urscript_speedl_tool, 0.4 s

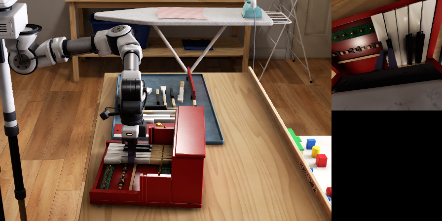R -93 792 1430, 0 100 0, 5 0 100, 10. Base. Camera 843, 1 40 91, 100 -1 0

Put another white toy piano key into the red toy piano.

speedl(in_tool([0.000, 0.000, 0.011, 0.00, 0.00, 0.00]), a=5)
rq_move(197)
set_base([0.000, 0.000, 0.000])
